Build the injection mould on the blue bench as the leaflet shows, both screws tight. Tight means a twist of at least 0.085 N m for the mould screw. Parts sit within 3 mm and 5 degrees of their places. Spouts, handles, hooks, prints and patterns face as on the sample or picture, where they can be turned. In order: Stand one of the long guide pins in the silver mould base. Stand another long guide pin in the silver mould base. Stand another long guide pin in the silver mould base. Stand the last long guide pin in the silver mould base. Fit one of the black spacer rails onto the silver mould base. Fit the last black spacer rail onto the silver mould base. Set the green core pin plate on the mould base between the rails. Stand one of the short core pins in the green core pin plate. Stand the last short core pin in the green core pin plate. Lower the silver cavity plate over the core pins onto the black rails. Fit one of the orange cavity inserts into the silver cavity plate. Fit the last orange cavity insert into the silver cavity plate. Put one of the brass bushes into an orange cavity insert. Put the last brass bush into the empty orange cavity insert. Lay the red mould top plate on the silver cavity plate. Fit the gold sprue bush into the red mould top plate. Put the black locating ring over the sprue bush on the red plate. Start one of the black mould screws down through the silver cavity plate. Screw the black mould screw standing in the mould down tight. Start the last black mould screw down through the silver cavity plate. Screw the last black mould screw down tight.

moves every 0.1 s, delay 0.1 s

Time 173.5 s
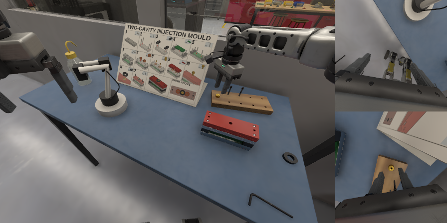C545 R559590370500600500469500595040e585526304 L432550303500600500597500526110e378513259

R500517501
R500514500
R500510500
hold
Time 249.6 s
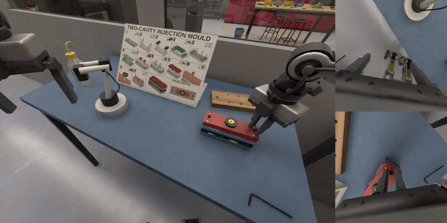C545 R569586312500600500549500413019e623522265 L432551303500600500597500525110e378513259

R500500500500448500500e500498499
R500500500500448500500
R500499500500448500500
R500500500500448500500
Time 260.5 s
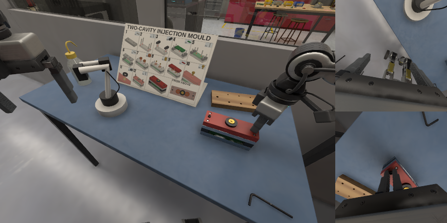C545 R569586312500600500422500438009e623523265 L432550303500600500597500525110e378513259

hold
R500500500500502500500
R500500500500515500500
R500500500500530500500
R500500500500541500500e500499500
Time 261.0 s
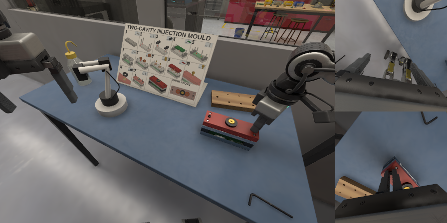C545 R569586312500600500417500445009e623523265 L432550303500600500597500526110e378513259

R500500500500548500500
R500500500500551500500
R500500500500552500500e500497499
R500500500500552500500
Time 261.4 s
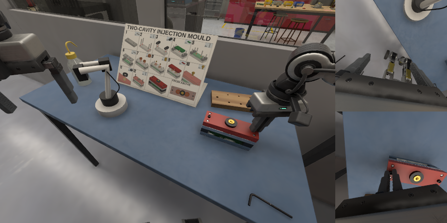C545 R569586312500600500400500509009e623524265 L432551303500600500597500526110e378513259

R499500500500553500500
R499500500500553500500
R499500500500552500500
R499500500500552500500e500497500
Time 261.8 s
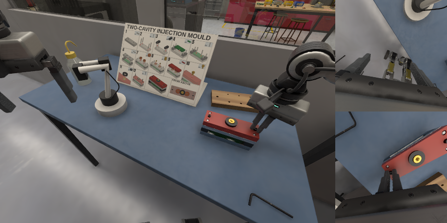C545 R569585312500600500435500576009e623523265 L432550303500600500597500526110e378513259

R499500500500552500500
R499500501500552500500
R499500501500552500500
R499500501500552500500
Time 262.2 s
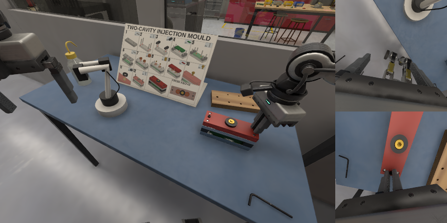C545 R569586312500600500506500600009e623523265 L432551303500600500597500525110e378513259

R499500501500552500500e499498501
R499500501500552500500
R499500502501552500500
R499500502501552500500e500499500
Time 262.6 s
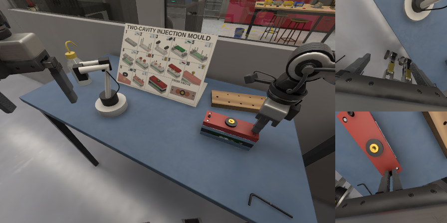C545 R569586312500600499574500568009e623523265 L432550303500600500597500526110e378513259

R499500502501552500500
R499500502501553500500
R499500502501553500500e499496500
R500500502500552500500
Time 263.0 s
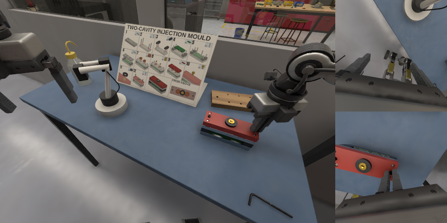C545 R569586312500600499600500497009e623523265 L432550303500600500597500526110e378513259

R500500502500552499500
R500500502500552499500
R500500502501552499500
R500500502501552499500
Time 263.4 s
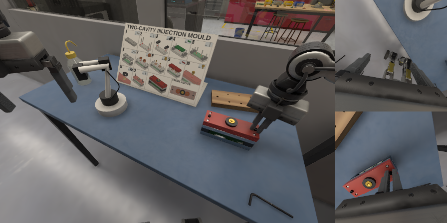C545 R569585312500600499570500428009e623522265 L432550303500600500597500526110e378513259

R500500501500552500500e500498500
R501500501500552500500
R501500501500550500500
R501500501500539499500
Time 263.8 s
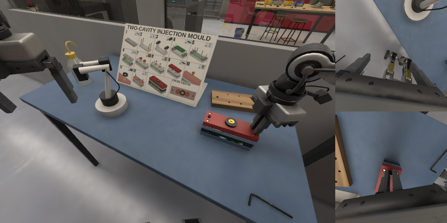C545 R569586312499600500500500400009e623522265 L432551303500600500597500525110e378513259

R501500501500525499500
R500500501500512500500
hold
hold
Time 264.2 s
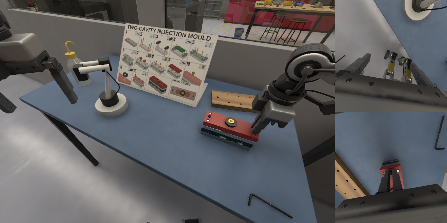C545 R569586312500600500460500408009e623522265 L432551303500600500597500526110e378513259

R501500500500500500510
hold
hold
R500500500
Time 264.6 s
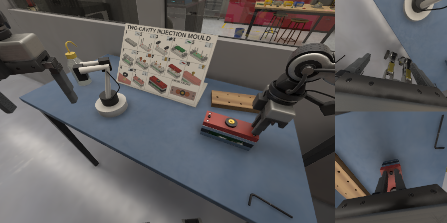C545 R569586312500600500459500409019e623522265 L432551303500600500597500526110e378513259

R500500500500497500500
R500500500500482500500e499496500
R500500500500466500500
R499500500500456500500
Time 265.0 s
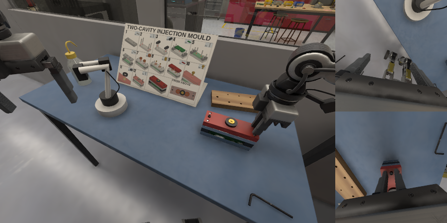C545 R569586312500600500476500403019e623521265 L432550303500600500597500526110e378513259

R499500500500451500500
R500500500500448500500
R500500500500448500500e500498500
R500500500500448500500
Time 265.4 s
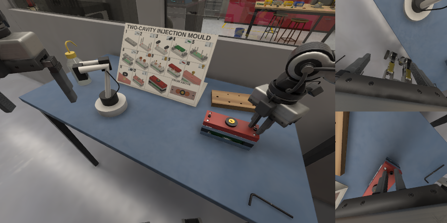C545 R569586312500600500547500412019e623522265 L432550303500600500597500526110e378513259

R500500500500448500500
R500500500500448501500
R500500500500447501500
R500500500500447500500e500498500
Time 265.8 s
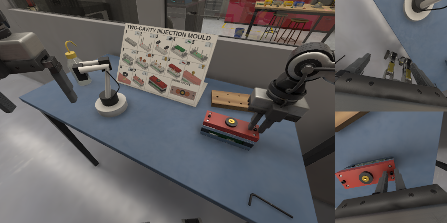C545 R569586312500600500595500469019e623522265 L432550303500600500597500525110e378513259

R500500500501448500500
R500500500501448500500
R501500500500448500500
R500500500500448500500
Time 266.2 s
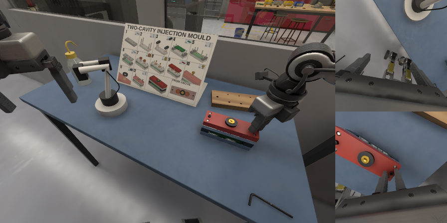C545 R569586312500600500590500544019e623522265 L432550303500600500597500526110e378513259

R500500500500448500500e500499500
R500500500500448500500
R500500500500448500500
R500501500500448500500
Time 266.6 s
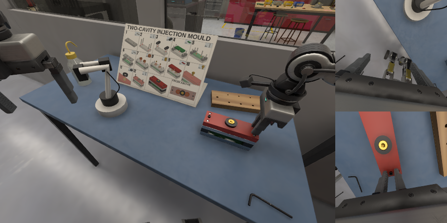C545 R569586312500600500534500594019e623523265 L432551303500600500597500526110e378513259

R500500500500448500500e500498499
R500500500500448500500
R500499500500447500500
R500500500499447500500
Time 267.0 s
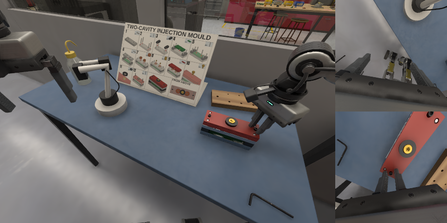C545 R569585312500600500458500591019e623522265 L432550303500600500597500526110e378513259

R500500500500448500500
R500500500500448500500e500498500
R500500500500448500500
R500500501500448500500
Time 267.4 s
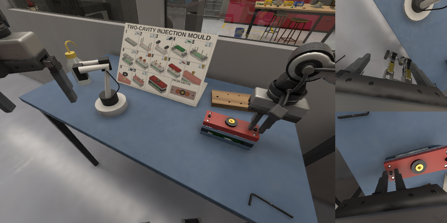C545 R569586312500600500407500536019e623523265 L432550303500600500597500525110e378513259

R500501500500448500500
R500500500500448500500
R500500500500450500500e500499500
R500500500500464500500
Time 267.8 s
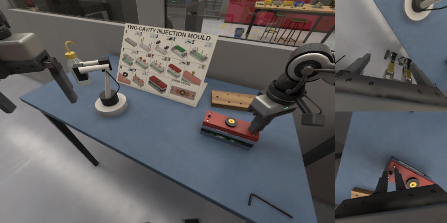C545 R569586312500600500408500461019e623524265 L432551303500600500597500525110e378513259

R500500500500479500500
R500500500500491500500
hold
hold
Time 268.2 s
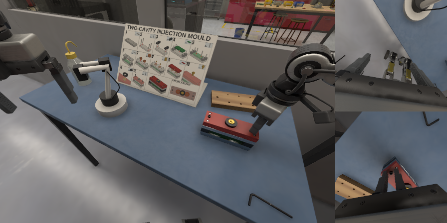C545 R569586312500600500422500437019e623524265 L432551303500600500597500526110e378513259

R500500500500500500481
hold
hold
hold
R500500500500503500500
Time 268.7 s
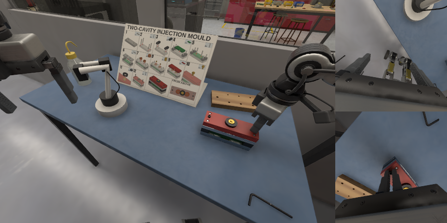C545 R569586312500600500422500437008e623524265 L432551303500600500597500526110e378513259

R500500500500515500500
R500500500500529500500
R500500500500542500500
R500500500500549500500e499496500
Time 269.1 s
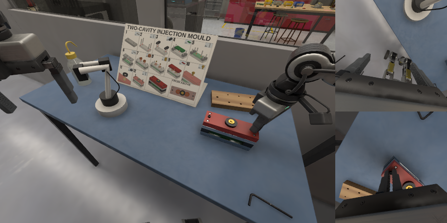C545 R569586312500600500410500456008e623524265 L432551303500600500597500526110e378513259

R500500500500551500500
R500500499500552500500
R500500499500552500500
R499500500499552500500
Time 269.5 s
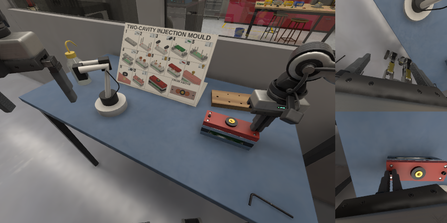C545 R569586312500600500404500528008e623523265 L432550303500600500597500526110e378513259

R499500500500552500500e499497501
R499500500500552500500
R499500500500552500500
R498500500500552501500
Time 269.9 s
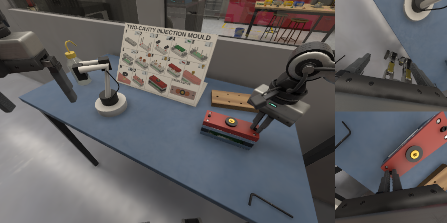C545 R569585312500600500450500587008e623522265 L432550303500600500597500526110e378513259

R498500500500552500500
R498500501500552500500e500498501
R498500501500552500500
R498500501501552501500
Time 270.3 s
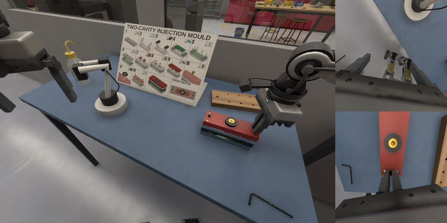C545 R569586312501600499525501597008e623523265 L432550303500600500597500525110e378513259

R498500501501552500500e500499500
R499500501501553500500
R499500502501553500500
R499500502501552500500e499499501
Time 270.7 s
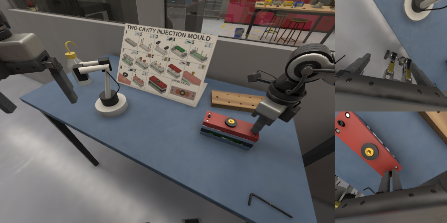C545 R569586312500600499585500552008e623523265 L432551303500600500597500526110e378513259

R499500502501552500500
R499500502501552500500
R500500502500552500500e499496500
R500500502500552500500
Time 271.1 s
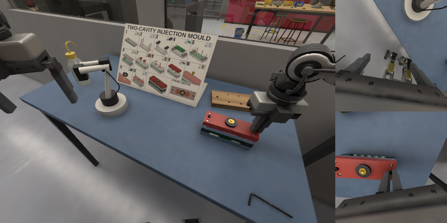C545 R569586312500600499598500478008e623523265 L432551303500600500597500526110e378513259

R500500502500552499500
R500500502501552499500
R500500502501553499500
R500500501500553500500
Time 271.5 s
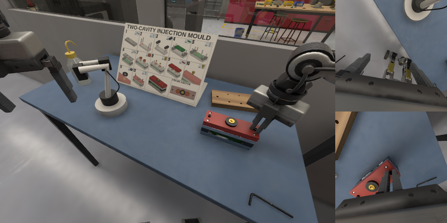C545 R569586312500600499555500416008e623522265 L432550303500600500597500526110e378513259

R501500501500552500500e500496499
R501500501500550500500
R501500501500538499500
R501500501500524499500
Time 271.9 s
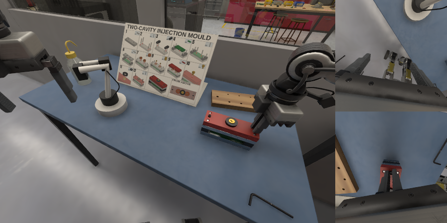C545 R569586312499600500482500402008e623521265 L432550303500600500597500526110e379513259

R501500500500512500500
hold
hold
R501500500500500500510
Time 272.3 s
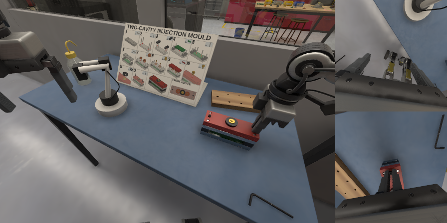C545 R569586312499600500460500408008e623521265 L432550303500600500597500525110e379513259

hold
hold
hold
R499500500500496500500
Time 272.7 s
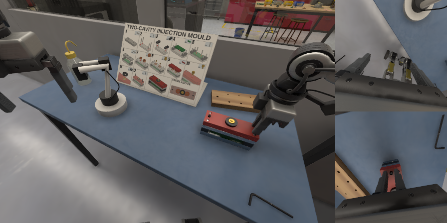C545 R569586312499600500460500409018e623521265 L432550303500600500597500526110e378513259

R499500500500482500500
R500500500500467500500
R500500500500456500500
R500500500500450500500e500498500
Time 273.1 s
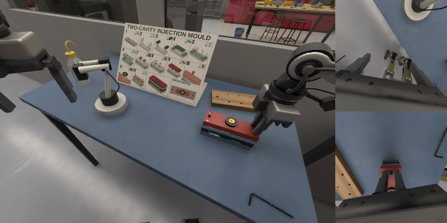C545 R569586312499600500484500401018e623522265 L432550303500600500597500526110e378513259

R500500500500448500500
R500500500501448500500
R500500500500448500500
R500500500500448500500
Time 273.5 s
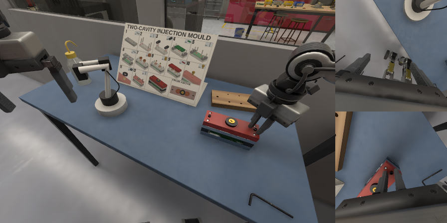C545 R569586312500600500555500417018e623522265 L432550303500600500597500526110e378513259

R500500500500448500500e500498500
R501500500500448500500
R500500500500448500500
R500500500500448500500
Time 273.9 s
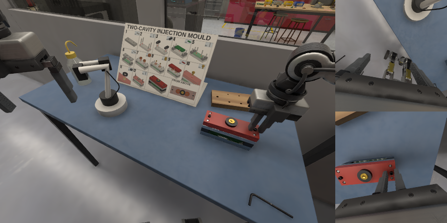C545 R569586312500600500598500479018e623522265 L432550303500600500597500525110e378513259

R500500500500448501500
R500500500500448501500e500498499
R500500500501448500500
R500500500501447500500
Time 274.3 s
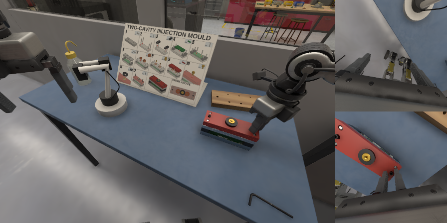C545 R569586312500600499585501552018e623522265 L432550303500600500597500526110e378513259

R500500500500448500500
R500500500500448500500
R500500501500448500500e500497500
R500501500500448500500
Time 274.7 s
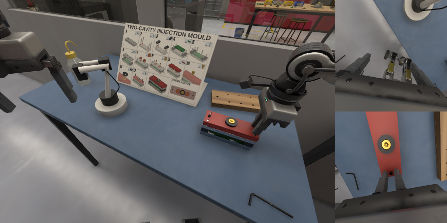C545 R569586312500600500524500597018e623523265 L432550303500600500597500526110e378513259

R500500500500448500500
R500500499500448500500
R500500500500448500500
R500500500500448500500e500499500
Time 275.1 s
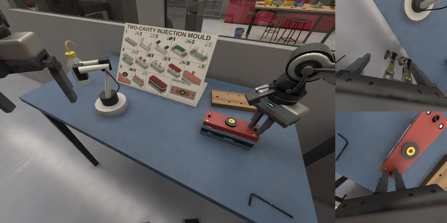C545 R569586312500600500450500587018e623523265 L432550303500600500597500526110e378513259

R500500501500448500500
R500500500500447500500
R500500500500448500500
R500500500500448500500e500499500
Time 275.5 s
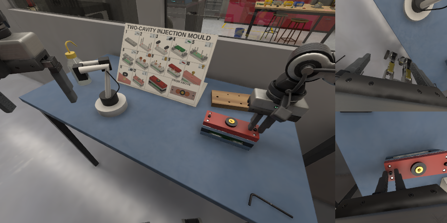C545 R569586312500600500404500527018e623523265 L432550303500600500597500525110e378513259

R500500500500448500500
R500500500500450500500
R500500500500464500500
R500500500500479500500
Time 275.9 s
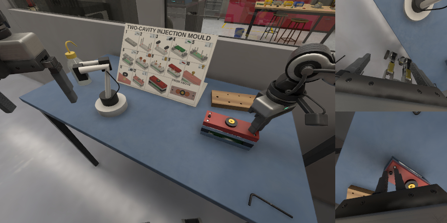C545 R569586312500600500411500454018e623523265 L432550303500600500597500526110e378513259

R500500500500491500500
hold
hold
R500500500500500500482
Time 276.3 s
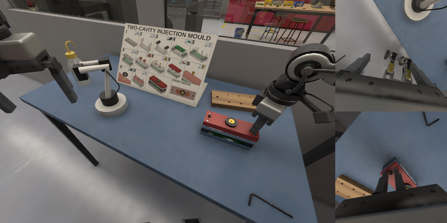C545 R569586312500600500422500437018e623524265 L432550303500600500597500526110e378513259

hold
hold
hold
R500500500500503500500
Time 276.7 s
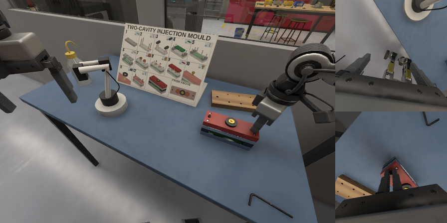C545 R569586312500600500422500437009e623524265 L432550303500600500597500526110e378513259

R500500500500515500500
R500500500500530500500e500498500
R500500500500542500500
R500500500500548500500
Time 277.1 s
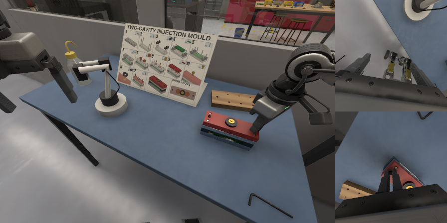C545 R569586312500600500410500456009e623524265 L432551303500600500597500525110e378513259

R500500500500551500500e500497499
R500500500500552500500
R499500500500552500500
R499500500500552500500
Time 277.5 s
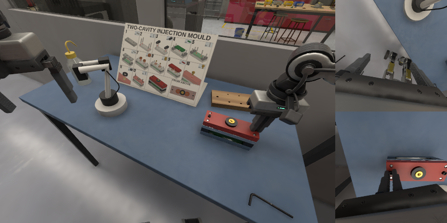C545 R569586312500600500404500528009e623522265 L432550303500600500597500526110e378513259

R499500500500552500500
R499500500500552500500e500498500
R499500500500552500500
R499500500500552500500
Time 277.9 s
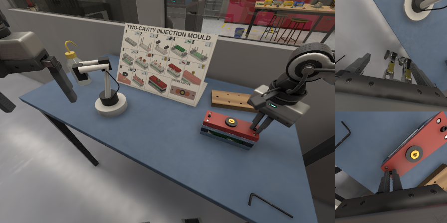C545 R569586312500600500450500587009e623523265 L432550303500600500597500526110e378513259

R498500500500552500500
R498500501500553500500e500499501
R498500501500552501500
R498500501500552501500e500496499
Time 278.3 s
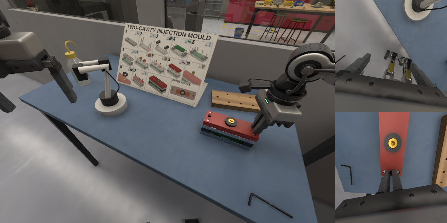C545 R569586312501600500525500597009e623523265 L432550303500600500597500525110e378513259

R499500501500552500500
R499500501500552500500
R499500502501552500500
R499500502501552500500
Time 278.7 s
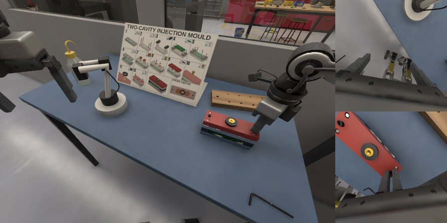C545 R569586312500600499585500552009e623522265 L432550303500600500597500526110e378513259

R499500502501552500500
R499500502501553500500e499497501
R500500502500553500500
R500500502500552500500
